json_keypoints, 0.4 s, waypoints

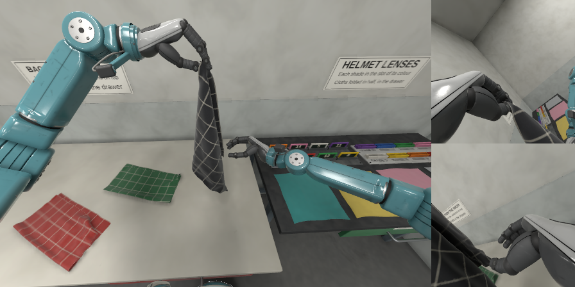R 518 -58 1103, -3 96 -29, 100 3 0, 34, tips 15 23 124, 21 71 125, 4 71 125. L 487 26 1402, 11 -74 -66, -10 66 -75, 0, tips 19 -45 122, 24 -54 126, 7 -44 123. Base. Head 0 42. Camera 115 0 1500, 74 0 -67, 0 -100 0
{"right": {"points": [521.0, -173.1, 1137.9, 490.9, -59.1, 1103.0, 544.7, -57.5, 1103.1], "thumb": [15.1, 22.6, 124.2], "index": [21.3, 71.4, 125.2], "middle": [4.0, 71.5, 125.4]}, "left": {"points": [473.9, 114.4, 1481.6, 486.3, 32.3, 1394.4, 488.2, 19.1, 1409.3], "thumb": [18.5, -45.4, 122.4], "index": [23.7, -53.8, 125.5], "middle": [6.6, -43.7, 123.3]}, "base": [0.0, 0.0, 0.000], "head": [0.000, 0.736]}

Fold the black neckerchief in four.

{"right": {"points": [516.9, -171.4, 1138.4, 486.6, -57.6, 1103.2, 540.0, -56.0, 1102.9], "thumb": [15.1, 22.7, 124.1], "index": [21.3, 71.4, 125.1], "middle": [4.0, 70.9, 125.4]}, "left": {"points": [473.3, 114.1, 1481.2, 486.2, 32.0, 1394.0, 488.2, 18.8, 1409.0], "thumb": [18.9, -67.8, 111.3], "index": [19.2, -34.6, 116.2], "middle": [5.3, -38.5, 120.1]}, "base": [0.0, 0.3, 0.000], "head": [0.000, 0.738]}
